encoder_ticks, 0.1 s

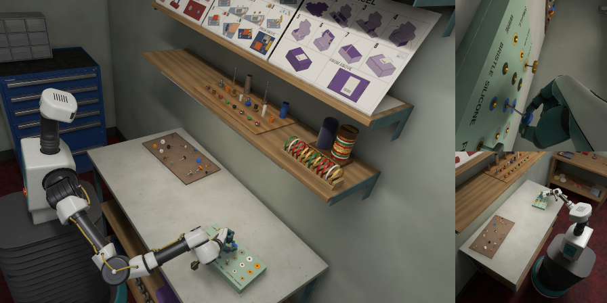R joints 30 56 84 91 -55 -106, 619 -495 70, 81 -20 -56, 26 97 3, 9, tips 16 29 124, 16 62 126, 7 44 67, -10 42 60, -21 40 54. Torso joints 238. Base. Camera -11 -1204 1189, 49 66 -57, 85 -51 13
2394,2680,3003,3079,1424,846,9,16,29,124,16,62,126,7,44,67,-10,42,60,-21,40,54,238,0,0,2048

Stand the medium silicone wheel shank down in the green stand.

2387,2681,3004,3083,1430,841,0,16,34,123,16,57,125,7,44,67,-10,42,59,-20,40,55,238,0,0,2048
